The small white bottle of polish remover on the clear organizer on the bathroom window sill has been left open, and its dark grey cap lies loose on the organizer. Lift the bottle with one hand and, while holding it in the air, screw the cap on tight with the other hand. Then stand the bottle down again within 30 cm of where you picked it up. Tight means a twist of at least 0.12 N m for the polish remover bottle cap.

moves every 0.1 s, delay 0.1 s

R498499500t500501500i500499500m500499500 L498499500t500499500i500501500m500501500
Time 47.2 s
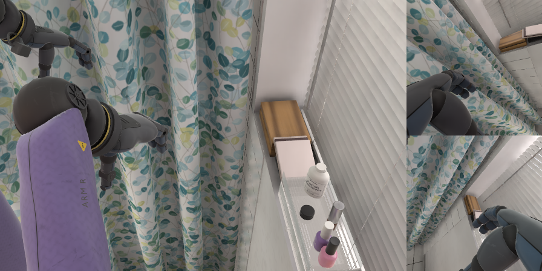C545 R472616346500600501565500576083t517489604i526592607m507592607e472594256 L428625412499600500435499424083t517511604i526408607m507408607e354561440

R504501502500501500500t500511501i500488500m500488500 L504499496t500489501i500512500m500512500
R515503505500503500500 L513499489
R526506509500505499500t500515501i500489500m500489500 L524499483t500485501i500511500m500511500
R535509512500506499500t500513500i500489500m500489500 L533499478t500487500i500511500m500511500
R540512514500507500500t500513500i500488500m500488500 L538498474t500487500i500512500m500512500e534521477
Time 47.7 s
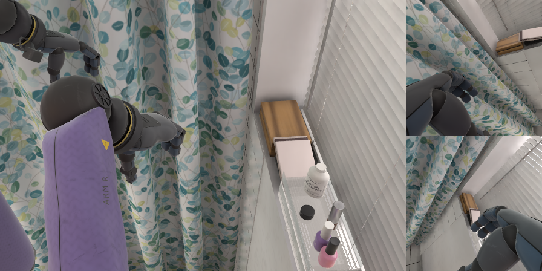C545 R481618349500600501569500573060t517503606i526579607m507579607e473595258 L436625407499600500435499424060t517497606i526421607m507421607e360562436

R542512515500508499500t500505500i500490500m500490500 L539498472t500495500i500510500m500510500e536534477
R542512516500508499500t500504500i500495500m500495500 L539499473500500499500t500496500i500505500m500505500e535537473
R543511517500508499500t500504500i500497500 L539499473t500496500i500503500e532530465
R543511516500508499500t501516498i500490498m500495499 L534499476494501494500t501484498i500510498m500505499e520520475
R543511515500508499500t500504499i500495499m500497499 L527499480486504488500t500496499i500505499m500503499e507516495
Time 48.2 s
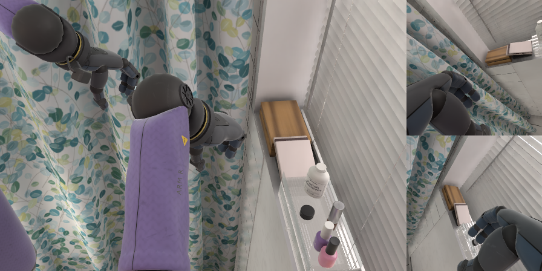C545 R505626358500600500579500562038t517514606i526568607m507568607e479603269 L459625391499600498435498424038t517486606i526432607m507432607e378577420

R543511516500508499500t500497500i500501500m500501500 L522499485482505484500t500503500i500499500m500499500e500519509
R543511518500508498500 L520499488481505483500e497521513
R544511517500509498500 L521502486480505483500
R544511516501508499500 L521505485480505484500
R544511515501508499500 L519510484480505484500
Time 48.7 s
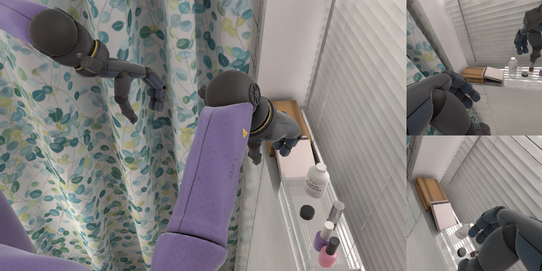C545 R530633366500600500587500549037t517514605i526567607m507567607e483610285 L473626382525590464427493432037t517486605i526433606m507433606e379587422

R544510515500508499500 L517515484480505484500
R541509515500508499500 L512521487480505483500
R537508515501507498500 L507526490480505483500
R530506512501506498500 L500530492480505484500
R523504509500505498500 L496531495480505484500
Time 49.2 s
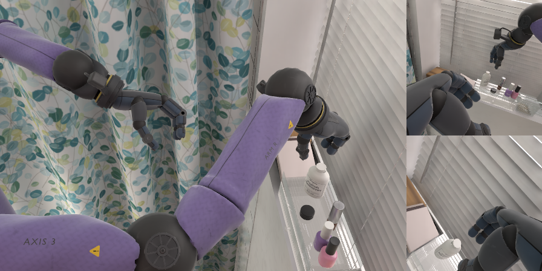C545 R553640375501600500593499536038t517514605i526567607m507567607e484611306 L481636374543560432419492442037t517486605i526433607m507433607e377607426

R514501505 L492532496480505484500
R504499501 L490532497481505484500
L490531498482504485500
L490528498483504486500
L491523499485504488500
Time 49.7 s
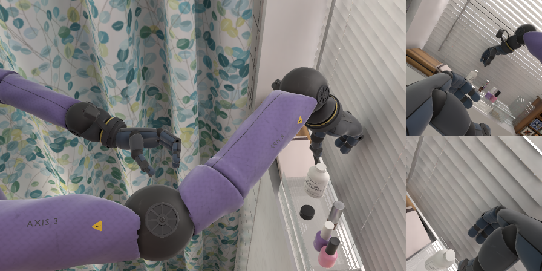C545 R559641376502600500594498533038t517514605i526567607m507567607e484609315 L478653372547518414413497451037t517486605i526433607m507433607e368634423

L493515500489503491500
L495509500493501494500
hold
hold
hold
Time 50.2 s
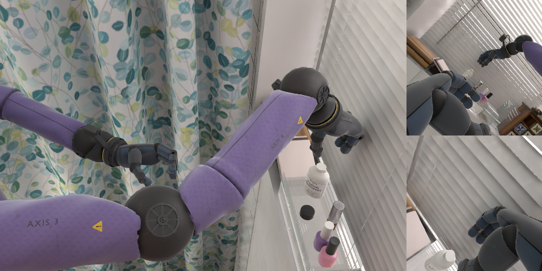C545 R559641377502600500594498533038t517514605i526567607m507567607e484609315 L477659372546500411411500454037t517486605i526433607m507433607e367639418

hold
hold
R496497499 L496497500
R495496499
hold
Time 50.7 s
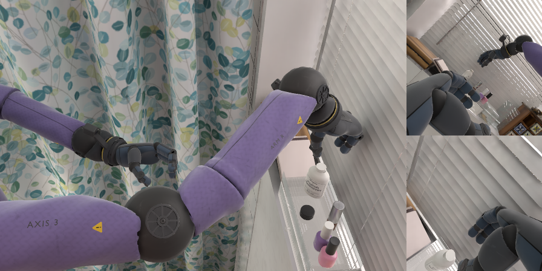C545 R559641376502600500594498533038t517514605i526567607m507567607e484610314 L476658372546500411411500454037t517486605i526433607m507433607e367639418

L497498499
hold
Rt500501500i500499500m500499500
R498503501t500504500i500497500m500498500
R497511503t501515498i500490498m500495499
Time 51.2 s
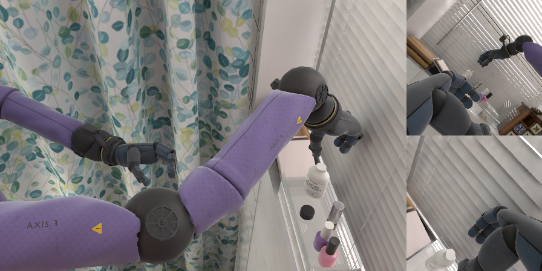C545 R558641376502600500594498533037t517514605i526567607m507567607e484610314 L476658372546500411411500454037t517486605i526433607m507433607e367639419

R497518504t500507499i500495499m500498499
R498522503500501501500t501515497i500489497m500494499
R498521502t499493501i500502501m500502501
R497519501t499494501i500501501m500501501
R498515500t499499502i500491501m500491501 L498498499
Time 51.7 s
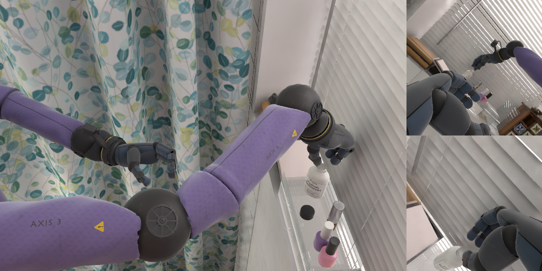C545 R558652378501600500595499533021t517524605i526561606m507561606e482613316 L476658372546500411411500454037t517486605i526433607m507433607e367639419

R498510500i500493501m500494501
R497505499t501510498i500494498m500497499
R497501499t501500500i500498500m500496500
Rt501511497i500491497m500494498
Rt502523492i500482493m500489497
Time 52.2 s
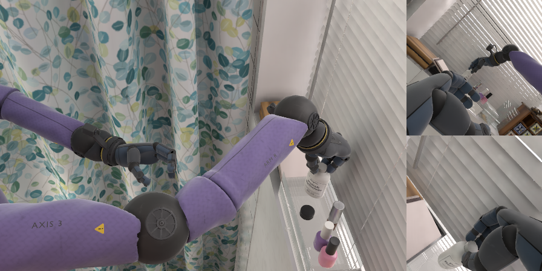C545 R558656378501600500595499532014t517524605i526554606m507554606e482616317 L476658372546500411411500454037t517486605i526433607m507433607e367639419

Rt504534484i500478488m500488495
hold
Rt504533484i500478488m500488495
hold
hold
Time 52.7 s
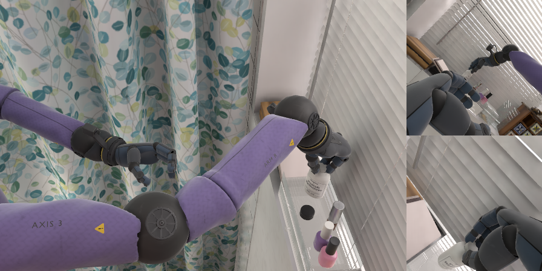C545 R558656378501600500595499532010t516526605i526552606m507552606e482616317 L476658372546500411411500454037t517486605i526433607m507433607e367639419

R497493500t504531485i500479488
R495485499t504530487i500479489m500488495e502492497
R493473499t504528487i500480489m500489495
R491463498t504527488i500481490
R483458500t503527489m500490496
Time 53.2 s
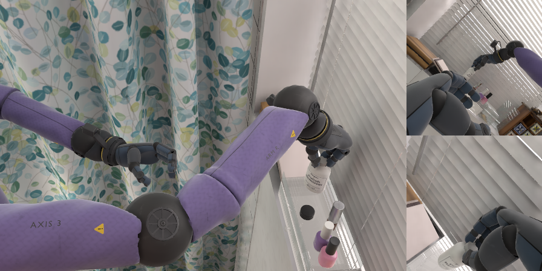C545 R557649378501600500595499533010t516526605i526552606m507552606e483613315 L476658372546500411411500454037t517486605i526433607m507433607e367639419

R472459499t503526489i500482491
R462468499500496500500
R456481499500490500500
R454491500500483500500
R455495500500477501500
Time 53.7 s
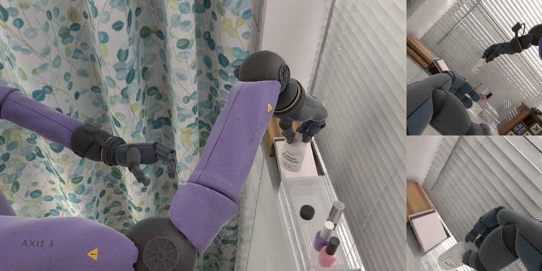C545 R540633378502600500591498542011t516526605i526553606m507553606e484611304 L476658372546500411411500454037t517486605i526433607m507433607e367639419

R457496500500474501500
R457496500500473501500e499498478
R456496501500473500500
R457495501500473500500
R457496500500473501500t503525490
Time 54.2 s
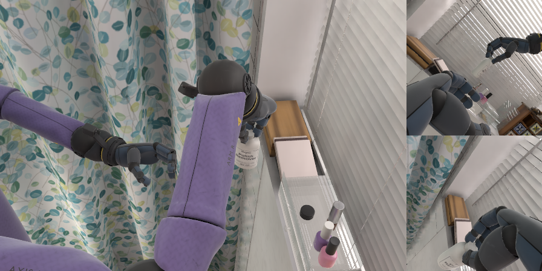C545 R517632378502600501561498579011t516526605i526553606m507553606e484611291 L476658372546500411411500454037t517486605i526433607m507433607e367639419

R457496500500473501500
R458495500500473500500
R457495500500473500500
R457495500500474501500
R457495501500474501500
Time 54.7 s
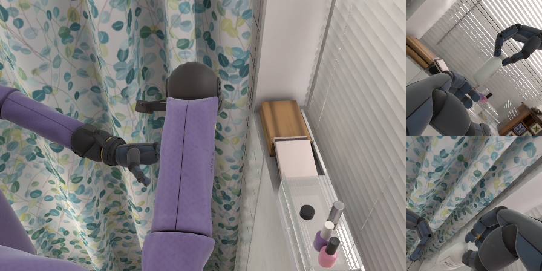C545 R495630378501600502515498599011t516526605i526552606m507553606e483612285 L476658372546500411411500454037t517486605i526433607m507433607e367639419

R459496501500475500500
R462496500499476500500
R468496500499480501500
R475496500500485501500
R484498500500491500500
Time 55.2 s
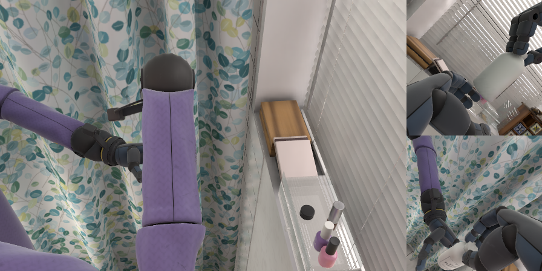C545 R476629378500600501473499596011t516526605i526552606m507553606e483613288 L476658372546500411411500454037t517486605i526433607m507433607e367639419

R493498499
hold
R498498500
hold
R498503501501499500500
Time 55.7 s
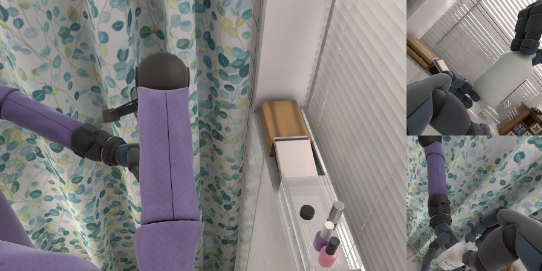C545 R473629378500600501468499595011t516526605i526552606m507553606e483613289 L476658372546500411411500454037t517486605i526433607m507433607e367639419

R498510503502499501500
R498517503502499501500
R498522502
R498524500
R497523499 Lt500499500i500501500m500501500
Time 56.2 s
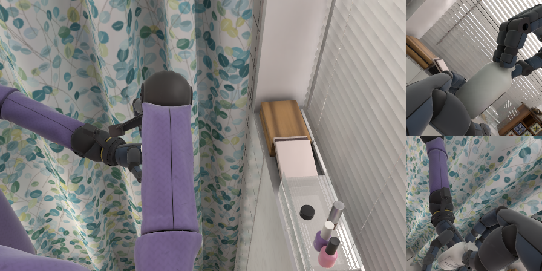C545 R473637379499600504466496594011t516526605i526552606m507553606e482616287 L476658372546500411411500454037t517486605i526433607m507433607e367639419

R497518500 Lt500495500i500505500m500505500
R498512500
R498506500 Lt500496500i500505500m500505500
Lt500496500i500505500m500505500
Li500505500m500505500
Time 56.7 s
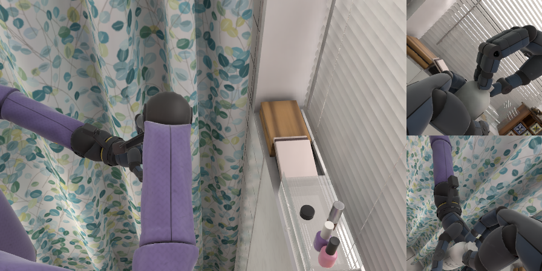C545 R473645379499600504466496594011t516526605i526552606m507553606e481619285 L476658372546500411411500454027t517481605i526439607m507439607e367639419

Lt500497500i500505500m500505500
Lt500496500i500505500m500505500
Li500505500m500505500
Lt500501500i500505500m500505500
Li500505500m500505500
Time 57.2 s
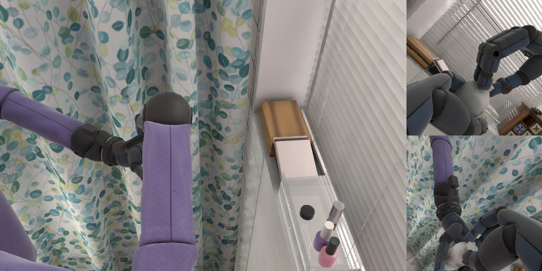C545 R473645379499600504466496594011t516526605i526552606m507553606e481619285 L476658372546500411411500454015t517477606i526447607m507447607e367639419

Li500505500m500505500
Li500505500m500505500
Lt500490498i500504498m500501499
Lt502476493i500511494m500504497
R499499500 Lt503466486i500518489m500508495
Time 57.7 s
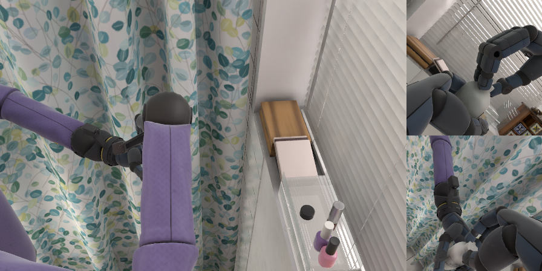C545 R473645379499600504466496594011t516526605i526552606m507553606e481619285 L476658372546500411411500454009t517477605i526452606m507452606e367639419

Lt503468485i500518488m500509495
Lt503472487i500517490m500507497
Li500515492
Li500514493m500505499
Rt504526489
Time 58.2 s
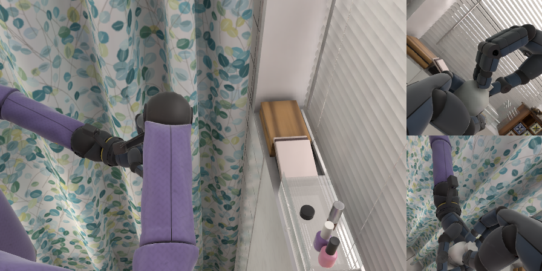C545 R473645379499600504466496594011t516526605i526553606m507553606e481619286 L476658372546500411411500454001t518472603i526456603m507456603e367639419

Rt503519494i500487494m500492497
Rt501506498i500496498m500498499
Rt500499500i500501500m500501500
Rt500497500i500503500m500503500
Rt500495500i500505500m500505500
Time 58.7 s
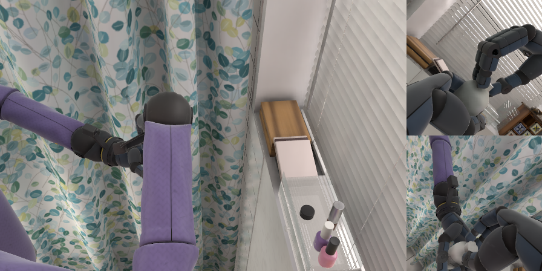C545 R473645379499600504466496594014t516525605i526554607m507554607e481619286 L476658372546500411411500454001t517472603i526456603m507455603e367639419

Rt500488500i500513500m500513500
Rt500491500i500513499m500513499
Ri500507499m500507499 L498498499500501500500
Ri500501500m500501500
hold
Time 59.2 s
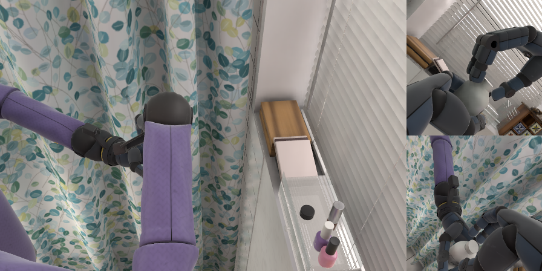C545 R473645379499600504466496594037t516515605i526568606m507568606e481619285 L476658372545500411411500455001t518472603i526456603m507455603e367639419

L497498500
Ri500499500m500499500
R498497500
R498492500
R499485500
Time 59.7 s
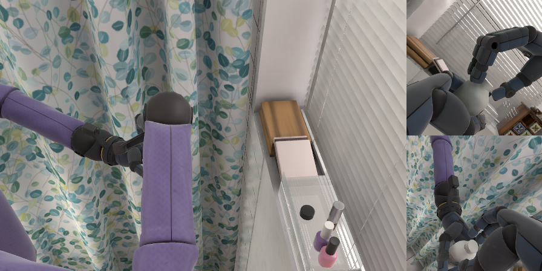C545 R473645379499600504466496594037t516514605i526566607m507566607e481619286 L476658372545500411411500455001t518472603i526456603m507455603e367639419

R502477499
R509475497500502500500
R524486494500508500500
R538499490500513500500e500491490
R545507488499515500500
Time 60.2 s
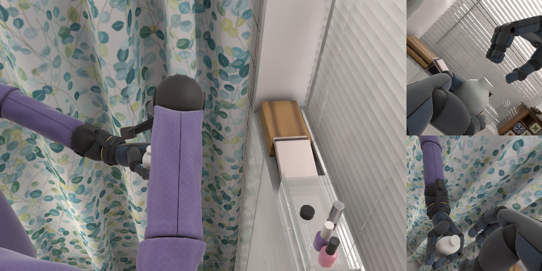C545 R481636378499600504474496596037t516514605i526566606m507566606e482616285 L476658372545500411411500455001t518472603i526456603m507455603e367639419

R546510488499516500500 Lt502472487i500514493m500504499
R545511489499516500500
R546511489499516499500
R546510489499516499500
R545510488499516499500
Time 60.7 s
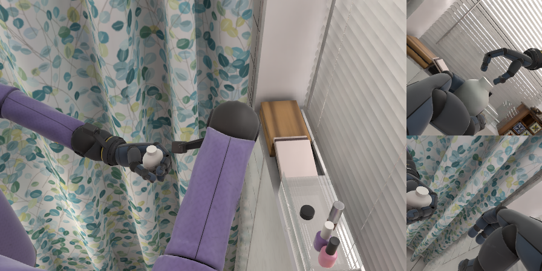C545 R507643372500600502503498600037t516514605i526566606m507566606e481614281 L476658372545500411411500455001t517472603i526455603m507455603e367639419

R545510488499515499500
R545511489500515499500
R544512490500516500500
R543514490499515500500
R540520492499510499500
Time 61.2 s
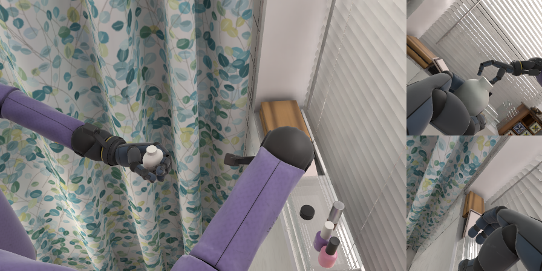C545 R533650365499600501532499595037t516514605i526566606m507566606e482616285 L476658372545500411411500455001t517472603i526455603m507455603e367639419

R536525495499505499500
R529527497
R520525499
R512519500
R507513500
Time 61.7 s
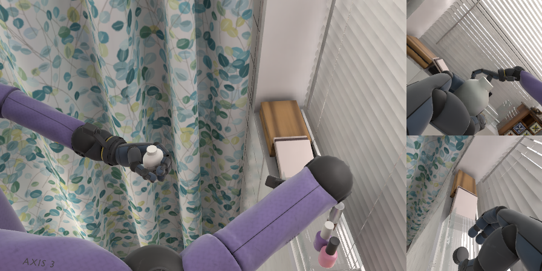C545 R550664363499600500539500592037t516514605i526566606m507566606e483619299 L476658372545500411411500455001t517472603i526455603m507455603e367639419

R502506500
hold
hold
hold
hold
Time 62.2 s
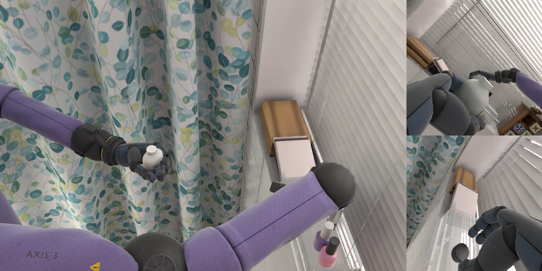C545 R552667364500600500539500592037t516514605i526566606m507566606e482619304 L476658372545500411411500455001t517472603i526455603m507455603e367639419

hold
hold
R497497499
hold
hold
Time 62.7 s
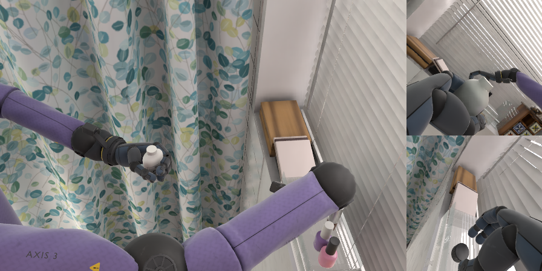C545 R552667363500600500539500592037t516514605i526566606m507566606e482619303 L476658372545500411411500455001t517472603i526455603m507455603e367639419

hold
R497500500
R497502501501500500500
R496503501
R496504500 Lt503471487i500513494m500504500
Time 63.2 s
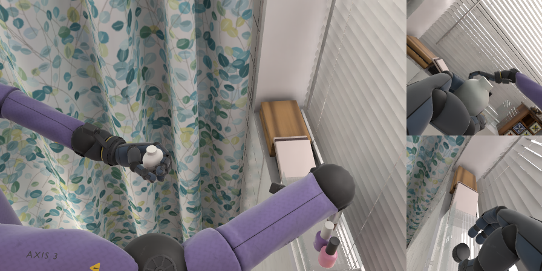C545 R552668364500600500539500592037t516514605i526566606m507566606e482620304 L476658372545500411411500455001t517472603i526455603m507455603e367639419

R497504500
R498503500
R498503500
R497503500
R497504499
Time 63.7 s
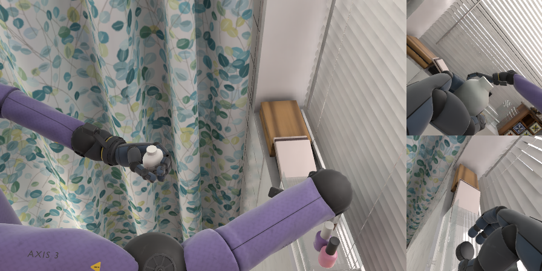C545 R552671364500600501539499592037t516514605i526566606m507566606e482621305 L476658372545500411411500455002t517472603i526455604m507455604e367639419

R497503499
R497501500
R497501500
R497501500
R497501500
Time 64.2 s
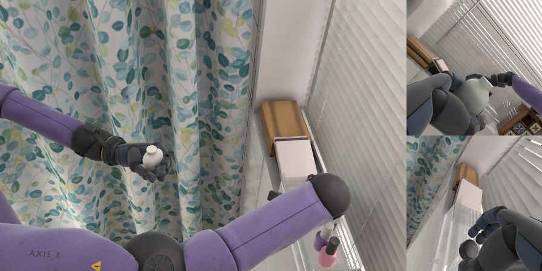C545 R552673364500600500539500592037t516514605i526566606m507566606e482622305 L476658372545500411411500455002t517472603i526455604m507455604e367639419

R498501499
R498501499
R497498500
hold
R497498499
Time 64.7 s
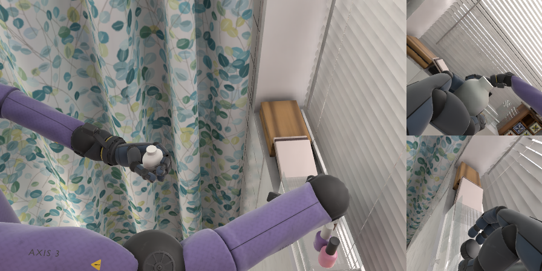C545 R552674364500600501539499592036t516514605i526566606m507566606e481622306 L476658372545500411411500455002t517472603i526455604m507455604e367639419

hold
hold
hold
Rt500502500i500498500m500498500
Rt500505500i500495500m500495500
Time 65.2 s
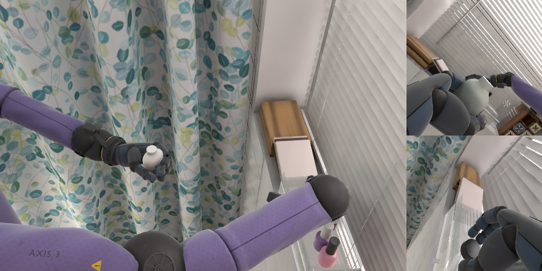C545 R552674364500600501539499592036t516514605i526566606m507566606e481622306 L476658372545500411411500455002t517472603i526455604m507455604e367639419

R498497499
Rt500504500i500495500m500495500
Rt500504500i500495500m500495500
Ri500495500m500495500
Rt500499500i500501500m500495500
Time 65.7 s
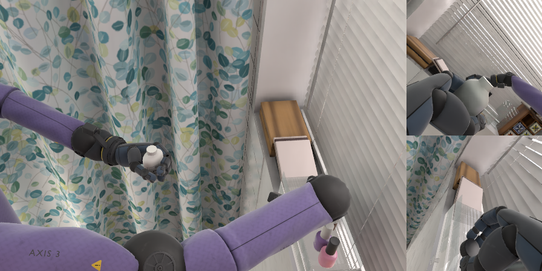C545 R552674364500600500539500592024t516519606i526559607m507559607e481622306 L476658372545500411411500455002t517472603i526455604m507455604e367639419

Ri500501500m500495500
Rm500495500
hold
Rm500494500
hold
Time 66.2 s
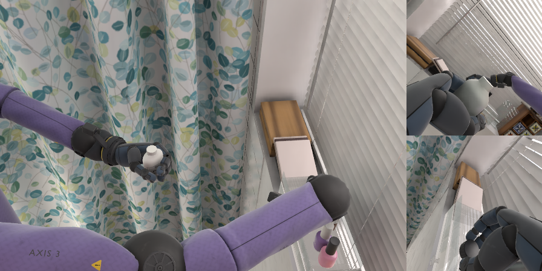C545 R552674364500600501539499592024t516517606i526557607m507557607e481622306 L476658372545500411411500455002t517472603i526455604m507455604e367639419

hold
Rt501503500i500498499m500498499
Rt502517497i500489496m500494498
Rt503530491i500481491m500489496
Rt504536486i500477488m500487495
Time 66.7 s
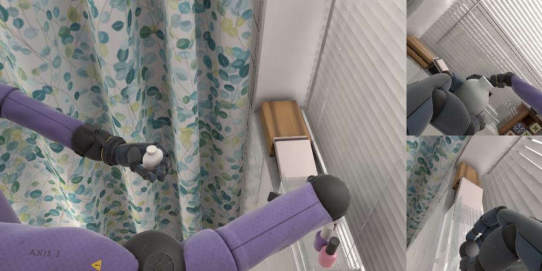C545 R552674364500600501539499592021t516519606i526555606m507555606e481622306 L476658372545500411411500455002t517472603i526455604m507455604e367639419

Rt505534486
Rt506534485i500476487m500485494
hold
hold
hold
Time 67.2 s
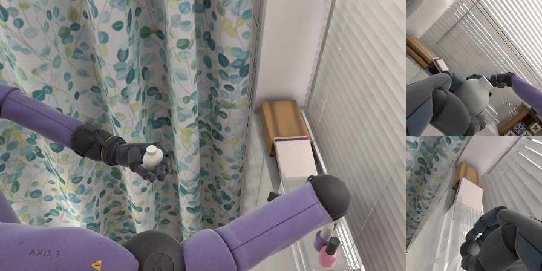C545 R552674364500600501539499592019t515521605i526555606m507555606e481622306 L476658372545500411411500455002t517472603i526455604m507455604e367639419

R497489500
R497479500
R497467499
R496459499
R491454500500496500500
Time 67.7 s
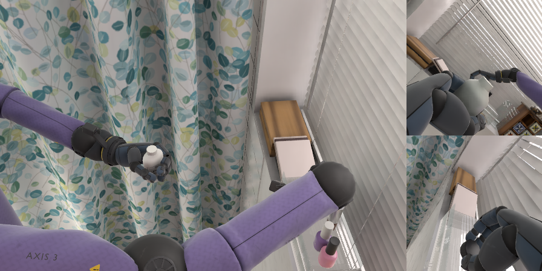C545 R552664364500600501539499592019t515521605i526555606m507555606e482620303 L476658372545500411411500455002t517472603i526455604m507455604e367639419

R484454502500490501500
R475464503500476501500
R467475504500462500500
R462483505500456500500
R460485506500454501500
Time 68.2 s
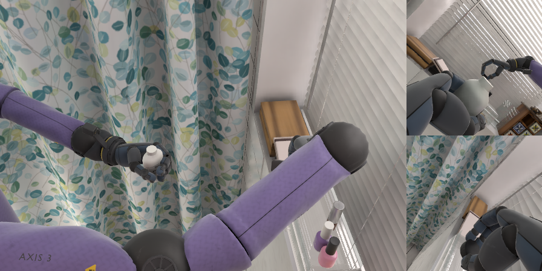C545 R541646365500600500497500600019t515521605i526555606m507555606e484613301 L476658372545500411411500455002t517472603i526455604m507455604e367639419

R460487506500454501500
R459488505500454501500
R458488505500454501500
R460488505500456500500e498492521
R464489505500461500500e500489517
